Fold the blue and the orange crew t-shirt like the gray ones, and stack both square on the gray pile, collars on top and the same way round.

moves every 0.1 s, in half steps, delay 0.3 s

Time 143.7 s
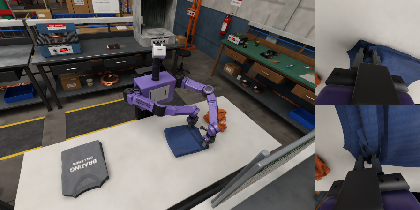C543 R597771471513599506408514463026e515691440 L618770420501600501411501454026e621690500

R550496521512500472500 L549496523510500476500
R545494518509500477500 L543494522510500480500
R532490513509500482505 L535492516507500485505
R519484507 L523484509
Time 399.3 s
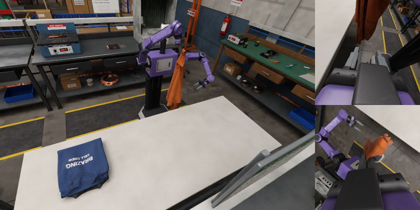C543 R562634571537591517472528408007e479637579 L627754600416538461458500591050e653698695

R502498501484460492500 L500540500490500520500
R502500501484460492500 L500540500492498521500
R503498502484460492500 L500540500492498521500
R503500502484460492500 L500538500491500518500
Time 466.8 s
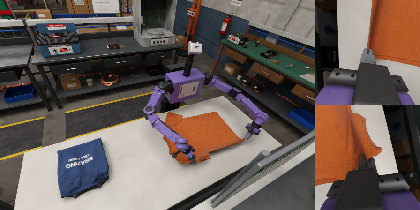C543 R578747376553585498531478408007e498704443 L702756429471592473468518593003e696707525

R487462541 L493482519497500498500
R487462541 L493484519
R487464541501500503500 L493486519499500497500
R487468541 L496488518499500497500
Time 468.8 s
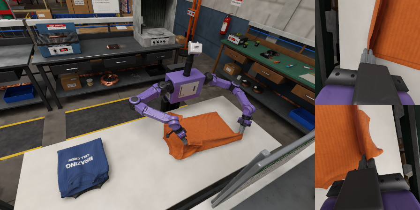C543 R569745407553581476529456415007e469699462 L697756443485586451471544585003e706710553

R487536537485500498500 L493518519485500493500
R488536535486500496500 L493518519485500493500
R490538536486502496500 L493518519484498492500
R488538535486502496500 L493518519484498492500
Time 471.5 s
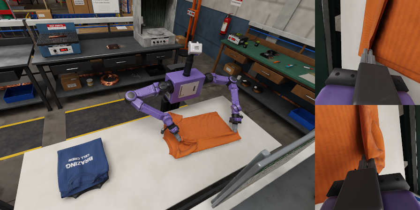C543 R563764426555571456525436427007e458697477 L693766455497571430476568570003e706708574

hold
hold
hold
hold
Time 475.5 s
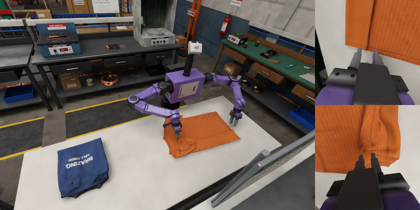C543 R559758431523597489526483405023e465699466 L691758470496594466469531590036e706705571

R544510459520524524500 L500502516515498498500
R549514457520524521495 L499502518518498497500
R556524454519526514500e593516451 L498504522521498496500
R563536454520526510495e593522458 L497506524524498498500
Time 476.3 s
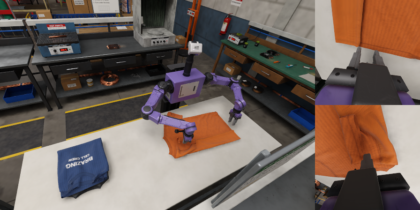C543 R573763418500600509502509400000e493705445 L690759475499599485468514594039e707706566

R505538510501502498500 L498504515514500499500
R504522521
R503508530
R503502542
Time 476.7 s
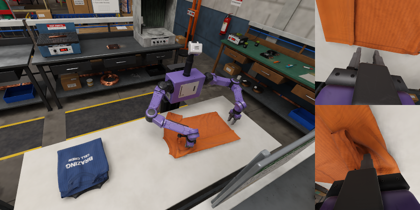C543 R578772416500599514495514401000e501710443 L690761478499600498468502595039e707706562

R502500546
R502500550
R504500551e487506506
R504500551
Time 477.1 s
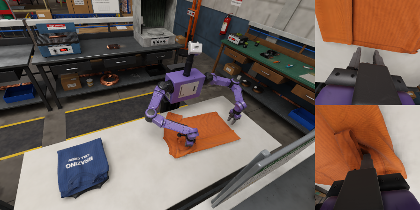C543 R578774421501599514495514401000e500711444 L690761479499600500468499595039e707706561

R504500551
R504500551
R506500553
R506498553
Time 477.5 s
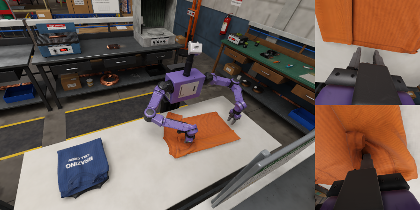C543 R579774429501599514495514401000e498711444 L690761479499600500468499595039e707706561

R506498553
R504498551
R506498553
R506496553e502504501
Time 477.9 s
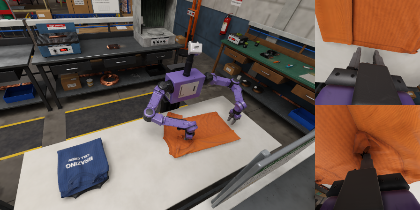C543 R580774437501599514495514401000e497711445 L690761479499600500468499595039e707706561

R506494553e502506501
R504492551502500501510
R499488548500496500507
R495484544500490500500
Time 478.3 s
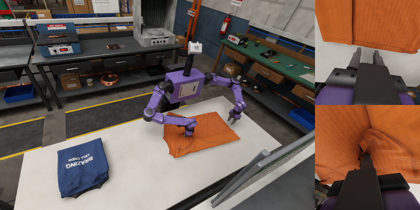C543 R580773445501599514495514401000e497710445 L690761479499600500468499595039e707706561

R489478540500482500507
R487472537502476501513
R486466534502472501500
R486462531500472500503
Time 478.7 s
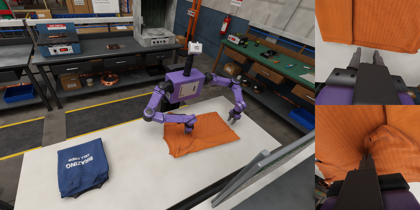C543 R580771453500599514498514401011e496710445 L690761479499600500468499595039e707706561

R489464526500474500500
R492468521500480500500e496492500
R494478513500486500500
hold
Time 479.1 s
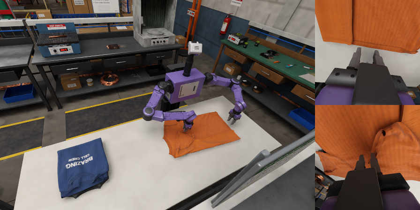C543 R578766458498599514513514402020e495707445 L690761479499600500468499595039e707706561

hold
hold
hold
B496500500
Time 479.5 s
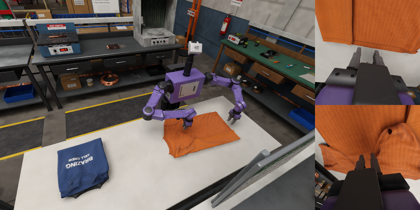C543 R577763459498599513518514403020e495707445 L690761479499600500468499595039e707706561

B486500500
B472500500
B458500500
B447500500
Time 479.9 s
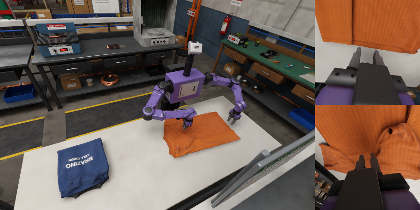C543 R577763460497599514519514403020e495707445 L690761480499600501468499595039e707706562

B440500500
B438500500
B441500500
B448500500
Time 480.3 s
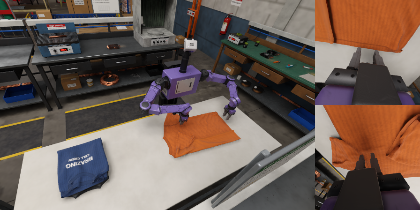C543 R568763480498599514519514403020e486707465 L680761500499600500468499595039e697706582

B458500500
B470500500
B485500500
hold
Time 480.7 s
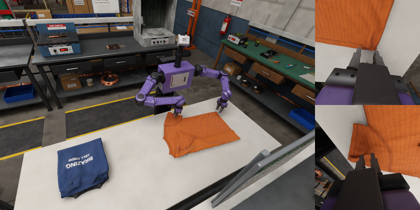C543 R559763499498599513519513403020e478707482 L672760519500600500468500595039e690706598

hold
hold
hold
hold
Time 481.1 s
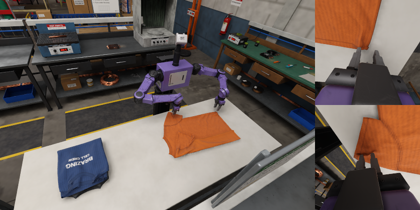C543 R557763503498599513519514403020e475707489 L670761523499600500468499595039e687706605

R493502508498498499505 L498502503
R489506514494494499515 L499510502500500500503
R480510525489490498500 L496516502
R471512536486486496510 L493520508
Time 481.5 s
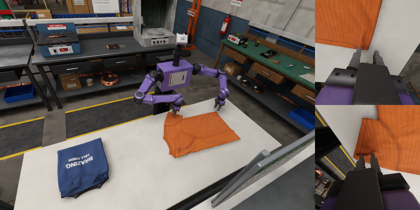C543 R557763503498599513519514403020e475707489 L670760523499600500468500595039e687706605

R465512542486484496500 L492522509
R464514544486484496505 L492524509498500499500
R469512540486486496500 L494522506
R476510532488488497500e478510513 L495518504
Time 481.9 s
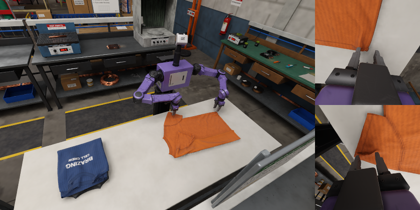C543 R554764507498600508524508403045e473707490 L669763524499600500468499595042e687706606

R485506521 L498512503
R491504511
hold
hold
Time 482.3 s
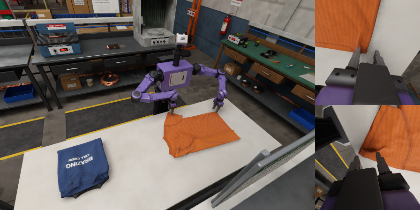C543 R549766513500600501531501405050e468707492 L668766525500600500468500595042e687707607

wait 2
R500504504 L501500498
R500508507500500500497 L502500497
R503516511 L505502491
R503522514498500499500 L506504490498500499500
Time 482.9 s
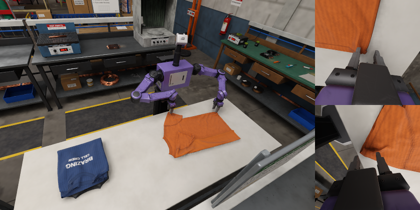C543 R549766514500600500532500405050e467708493 L668767525500600500468500595042e687707607

R503524514 L506508490
R503524514497500501497 L506510490
R501522510497500501500 L504512493498500499500
R500520507 L503514495
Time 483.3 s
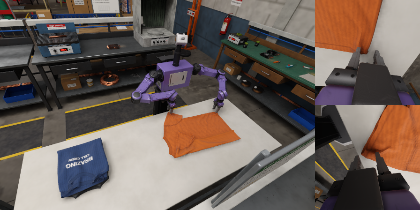C543 R549769515500600499532499405047e468709493 L669767524500600499468501595042e687707606

R498518503498500499500 L502518497497500498500
R499518502 L502522497
R499518502497500498500 L501528498
R499516502 L501530498
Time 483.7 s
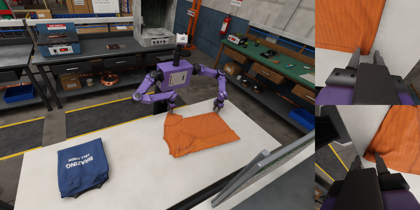C543 R549772517500600498532498405044e469711492 L670769523500600499468502595042e686708606

R499512502 L501528498498500499500
R500510500498500499494 L501524498498500499493
R500506496 L502516497
R501504494500500500488 L501508494498500499492
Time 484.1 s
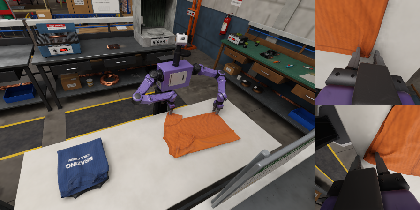C543 R549775517501600497532497405044e469713493 L670773522501600498468503595042e686709606

R502502492 L502502492
R503502490500500500494 L502502492500500500495
R502502489e498506503 L502500492
R502502489500500500494 L502500492500500500495
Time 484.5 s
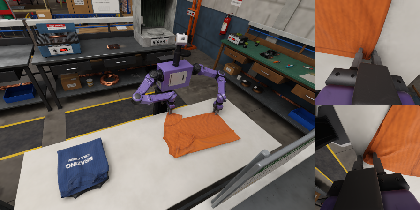C543 R549776517501600496532496405032e469713493 L670776522502600497468504595029e686710605

R502502489 L503500490
R502504489500500500494 L503502490500500500494
R503502490 L503502490
R503502490500500500493 L502502492500500500493
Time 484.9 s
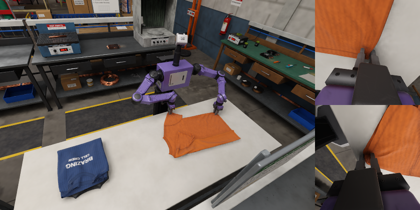C543 R550775515501600496532496405020e469713493 L670776521502600497468504595019e686710604

R505504489502500501493 L502502492500500500493
R502504489502500501495 L502502492
hold
R501504494
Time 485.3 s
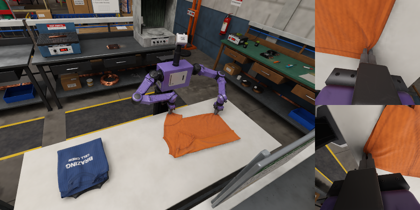C543 R550775514502600496532496405005e469713493 L671776519502600497468504595005e686711603

hold
hold
L501502498
hold
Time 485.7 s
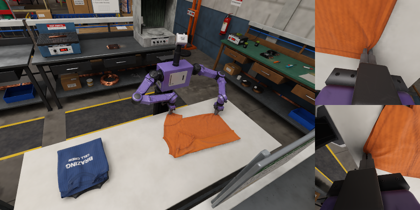C543 R550775513501600497532497405003e469713493 L671776519502600497468504595005e686711602

hold
R499492497 L500494500499500502500
R499480497499500497500 L500488500498500503500
R501464491500500496500 L499480497499500506500
R504452486502500492500 L501474494498500508500
R505444480502500492500 L502470489498500508500
R507442476502500492500e486476503 L505470489498500508500
